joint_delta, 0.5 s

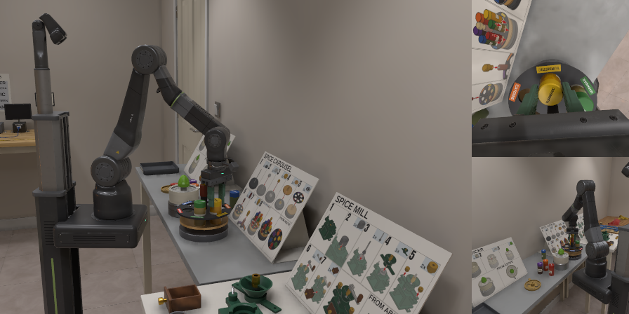R joints 12 28 99 0 53 32, 456 -149 133, 0 0 -100, -68 -73 0, 40. Torso joints 491. Camera 474 -1651 641, 3 97 -22, 100 -3 2

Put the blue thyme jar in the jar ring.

R499496498500506501515
